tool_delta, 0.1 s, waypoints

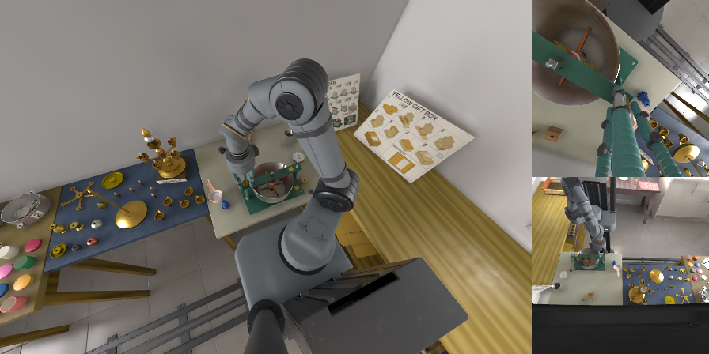R -88 657 384, 1 100 0, 18 0 -98, 39. Base. Head -22 58. Camera 821, 0 85 53, 100 0 0

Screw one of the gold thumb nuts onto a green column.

R500500500500500415500 B500500500 E501499
